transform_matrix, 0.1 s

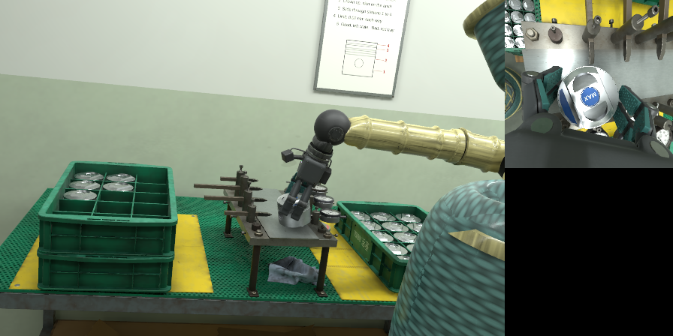R 653 -403 962, 35 2 -94, 48 -86 16, 92. Camera -37 742 1368, 57 -79 -23, -79 -60 11
matrix: 0.804 0.481 0.350 0.653 0.508 -0.861 0.017 -0.403 0.310 0.164 -0.937 0.962; gripper: 0.092

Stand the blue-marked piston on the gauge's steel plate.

matrix: 0.804 0.481 0.351 0.653 0.508 -0.861 0.017 -0.403 0.310 0.164 -0.936 0.962; gripper: 0.076
